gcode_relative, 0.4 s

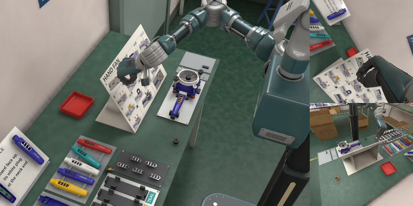R 605 -66 988, 6 -30 -95, 98 21 0, 0, tips 15 42 124, 23 51 125, 6 52 125, -10 40 66, -21 39 59. Base. Camera 184 906 1963, 21 -66 -72, -94 -35 5

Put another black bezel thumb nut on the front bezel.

G91 G1 X-3.8 Y2.6 Z-2.6 A0.0 B1.5 C2.0 S0.1
M100 (thumb) -0.2 -3.0 2.1
M100 (index) -0.3 1.7 1.3
M100 (middle) -0.1 1.1 1.0
M100 (ring) 0.1 -0.1 -3.7
M100 (little) 1.0 1.0 -2.7
